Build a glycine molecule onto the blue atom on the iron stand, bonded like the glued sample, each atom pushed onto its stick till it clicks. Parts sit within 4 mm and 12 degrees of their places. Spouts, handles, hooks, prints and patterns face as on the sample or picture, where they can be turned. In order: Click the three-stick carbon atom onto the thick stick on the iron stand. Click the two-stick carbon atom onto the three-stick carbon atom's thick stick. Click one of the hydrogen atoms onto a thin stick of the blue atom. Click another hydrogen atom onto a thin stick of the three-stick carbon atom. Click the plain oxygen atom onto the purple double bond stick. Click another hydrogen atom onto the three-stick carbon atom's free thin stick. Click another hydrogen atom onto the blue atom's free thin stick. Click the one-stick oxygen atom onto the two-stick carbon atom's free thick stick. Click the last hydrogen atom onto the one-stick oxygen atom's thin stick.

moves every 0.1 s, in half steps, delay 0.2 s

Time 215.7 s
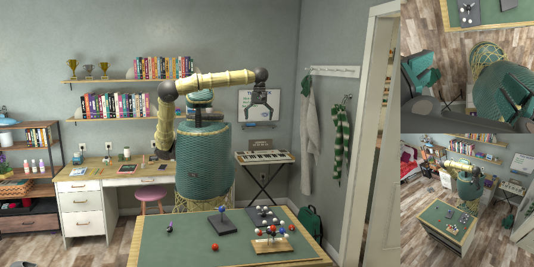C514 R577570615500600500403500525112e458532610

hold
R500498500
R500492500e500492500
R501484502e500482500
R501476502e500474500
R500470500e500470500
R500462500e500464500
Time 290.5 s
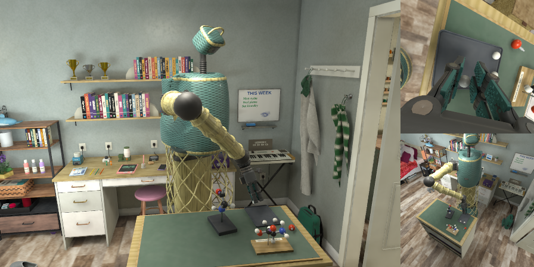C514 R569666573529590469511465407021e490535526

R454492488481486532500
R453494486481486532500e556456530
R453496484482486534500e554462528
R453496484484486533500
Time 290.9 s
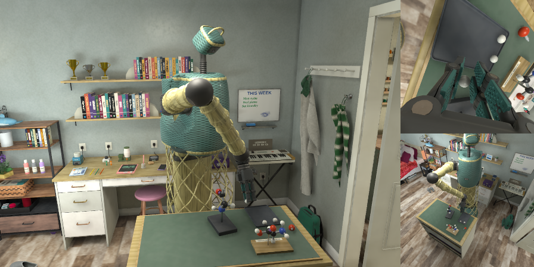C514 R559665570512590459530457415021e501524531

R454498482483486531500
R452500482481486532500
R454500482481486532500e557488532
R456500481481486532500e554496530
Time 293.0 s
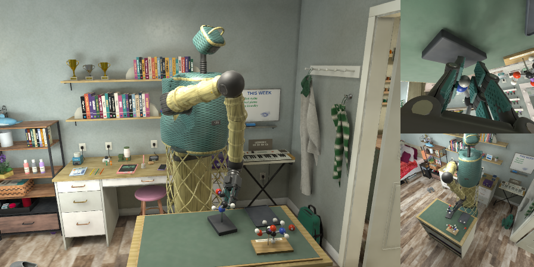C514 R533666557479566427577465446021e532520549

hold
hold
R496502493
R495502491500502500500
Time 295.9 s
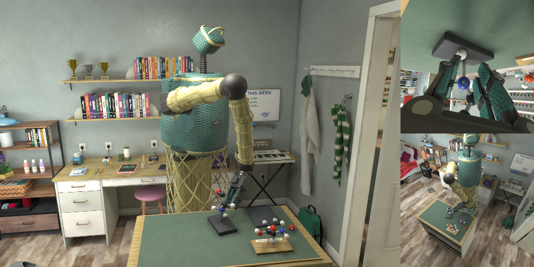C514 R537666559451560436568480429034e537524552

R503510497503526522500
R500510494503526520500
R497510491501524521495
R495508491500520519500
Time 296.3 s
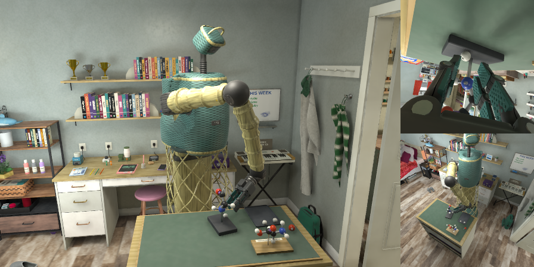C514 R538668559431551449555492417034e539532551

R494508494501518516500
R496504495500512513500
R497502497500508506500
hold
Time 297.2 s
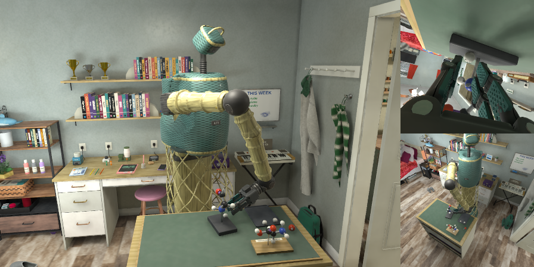C514 R536670557418541461543499410029e538540549

R471510489
R476510491
R485506494
hold
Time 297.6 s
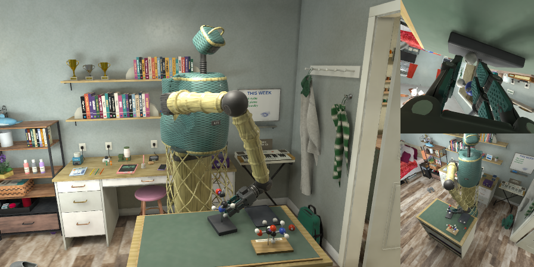C514 R531672555417541461543500410029e536541547

hold
R500500500500500500471
hold
hold
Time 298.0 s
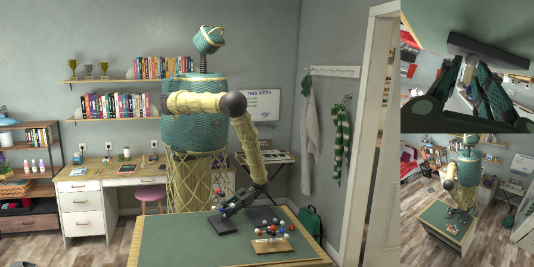C514 R530673554418541461543500410029e536541547

hold
hold
hold
R506496504
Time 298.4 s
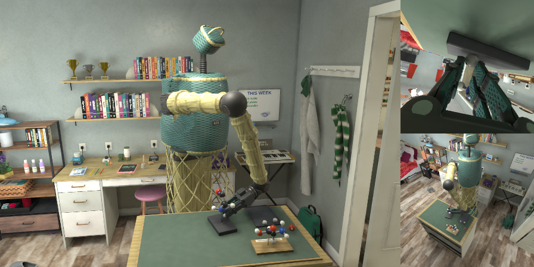C514 R530673554418541461543500410021e536541547

R513494508497502499500
R523488511496506495500
R527486512493512492500
R525486513490520489500
R523486513489524485500
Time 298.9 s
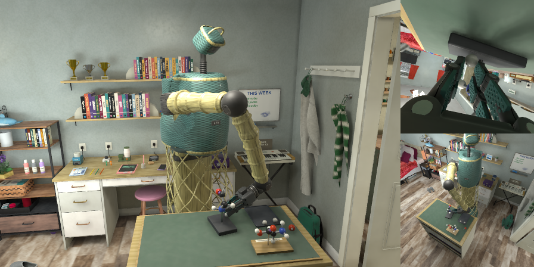C514 R533671556417542462540497408021e536539548

R521488512488528483500
R516490511485530482500
R513492508485530482500e482480491
R515492508485528482500e480478490
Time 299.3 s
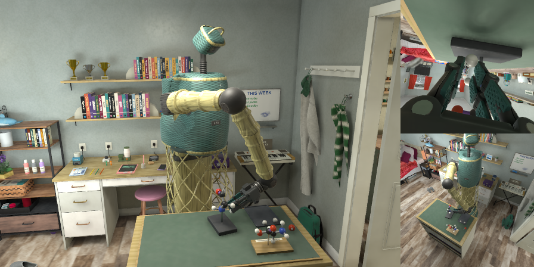C514 R538668558417549474521485403021e533536545

R515490508485528482500e477480489
R513492508485530482500e475480487
R513494506487530481500e472480486
R515494506487528481500
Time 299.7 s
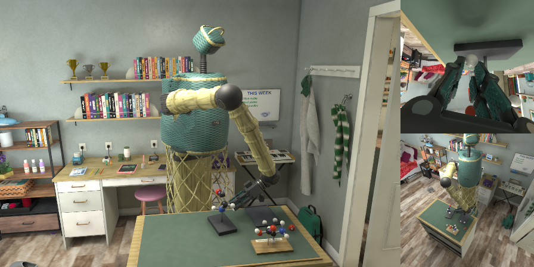C514 R541666560420558486497472404021e528531543

R512494504486528484500
R511494503486530484500
R511496503485530482500
R509498501485528482500
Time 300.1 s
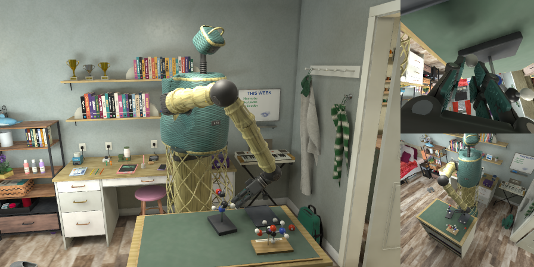C514 R544665561426567496472464411021e522527541

R506502500487528481500
R506504498487528481500
R505504496485528482500e475476494
R503506495485530482500
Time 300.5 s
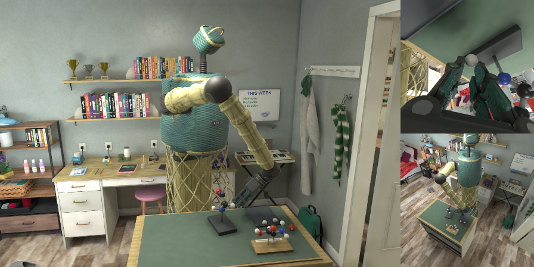C514 R546665561436577504449461423021e515523538

R501508497485530482500
R501512496485528482500
R499512496485528482500
R499512496485528482500
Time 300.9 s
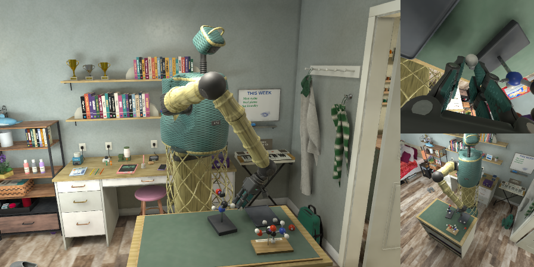C514 R547667561449586507428462441021e510519536

R501514496485528482500
R501516497487528481500e490482501
R499516498487528481500e496478506
R499516498485528482500e500482506
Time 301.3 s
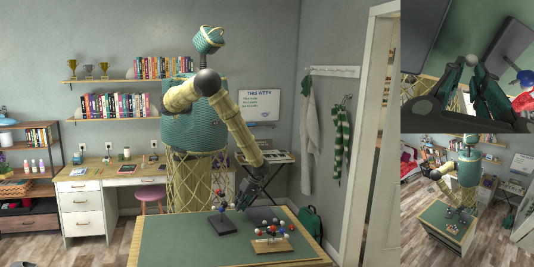C514 R547670559462592507413467462021e506516536

R499518498485528482500e505482509
R502520499486528484500e515484512
R502520499489524485500e522490514
R500520500492518488500
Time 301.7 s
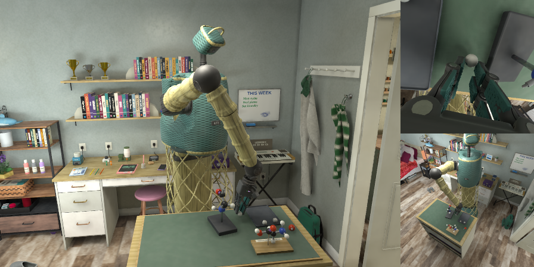C514 R546674559477597503404478485021e508512538

R500516500494510494500
R500512500497506497500
R500508500
R500508500
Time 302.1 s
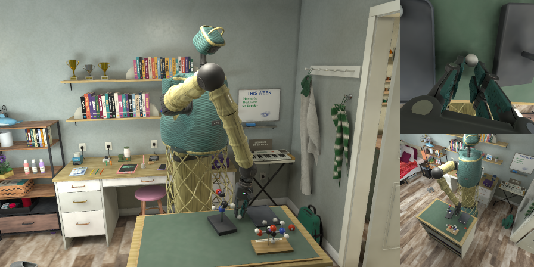C514 R547678559484599500401484498021e512512540

R500508500
R500506500
R500504500
R500504500
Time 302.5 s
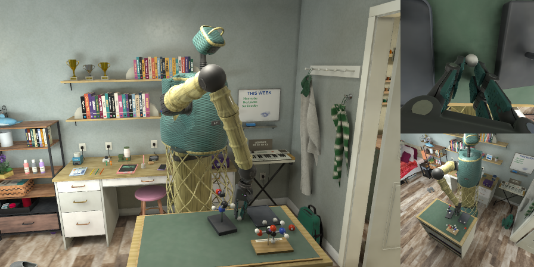C514 R547680559485599500401485498021e512513539

hold
hold
hold
R500502500
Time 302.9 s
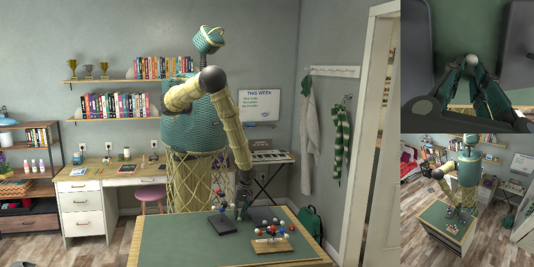C514 R547681559484599500401484498021e512514539

R500504500
hold
R500504500500500500500
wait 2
R500502500
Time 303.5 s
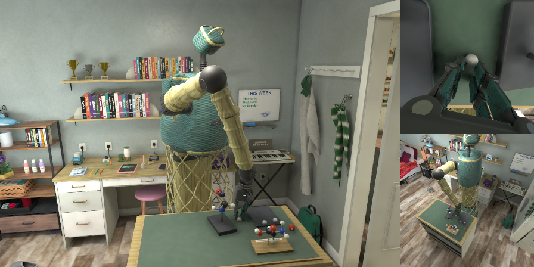C514 R547681559484599499401484498021e513514540

R500500500
hold
R500500500500500500510
R500500500500500500509
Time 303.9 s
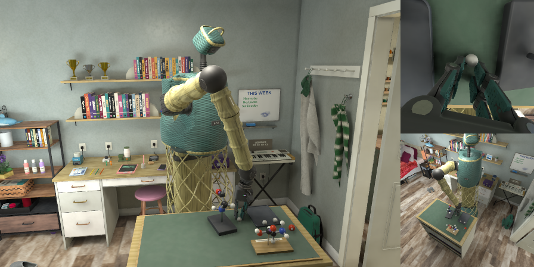C514 R547681559485599500401485498021e513514539

hold
hold
hold
hold
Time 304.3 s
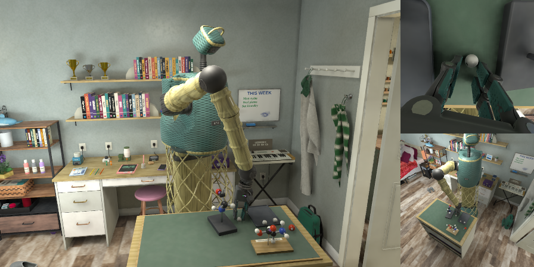C514 R547681558485599500401485498030e513514539

hold
hold
R503492501496498499500
R504484501491496497500
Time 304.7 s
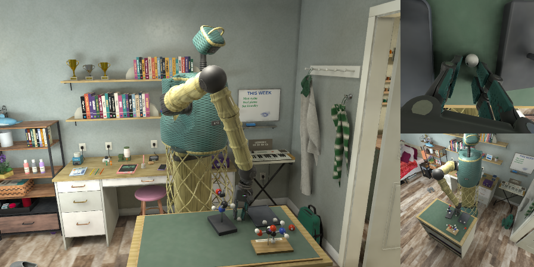C514 R547681559485599500401485498030e513514539

R512472498485494494500
R519460494478492492500
R527456487472488491500
R534458482469488489500
